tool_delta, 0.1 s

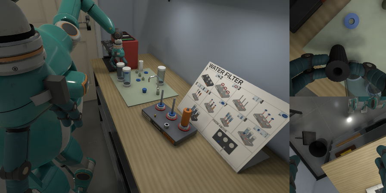R -132 221 163, 0 100 0, 4 0 100, 126, tips 0 -75 146, 12 74 147, -12 74 147. L -161 499 1092, 1 100 0, 94 -1 -35, 26, tips 0 23 129, 12 -20 131, -12 -20 130. Base. Camera 571, 3 56 83, 100 -5 0

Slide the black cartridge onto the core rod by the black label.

R500500500 L500500494500500500485t500495499i500505499m500505498
